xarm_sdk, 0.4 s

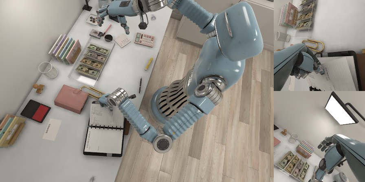R 604 58 1176, 0 0 -100, 100 0 0, 108, tips 16 23 126, 25 155 127, 7 155 127, -11 156 122, -28 156 103. L 526 369 862, -29 53 -80, -73 42 54, 0, tips 18 -80 126, 18 -94 127, 7 -74 69, -10 -64 58, -22 -63 51. Camera 392 504 1700, 2 -33 -94, -94 -32 9
right.set_servo_cartesian([604.4, 57.9, 1175.9, -180.0, 0.1, 90.0])
right.set_gripper_position(850)
right.move_thumb(16.1, 22.8, 126.3)
right.move_index(24.9, 155.3, 127.3)
right.move_middle(6.5, 155.1, 127.3)
right.move_ring(-11.4, 155.8, 122.5)
right.move_little(-28.0, 155.9, 103.0)
left.set_servo_cartesian([525.6, 369.2, 861.9, 145.7, 15.4, -130.3])
left.set_gripper_position(0)
left.move_thumb(17.6, -80.0, 126.2)
left.move_index(18.0, -93.9, 126.8)
left.move_middle(6.9, -73.6, 68.6)
left.move_ring(-9.9, -64.2, 57.7)
left.move_little(-22.0, -62.7, 50.9)

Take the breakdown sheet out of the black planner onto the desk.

right.set_servo_cartesian([604.4, 57.4, 1175.8, -179.9, 0.0, 90.0])
left.set_servo_cartesian([546.0, 346.0, 882.0, 145.8, 15.4, -130.4])
left.set_gripper_position(1)
left.move_thumb(16.6, -88.0, 123.2)
left.move_index(18.9, -87.6, 124.7)
left.move_middle(7.2, -70.3, 67.8)
left.move_ring(-10.1, -64.0, 57.9)
left.move_little(-21.1, -62.4, 51.4)
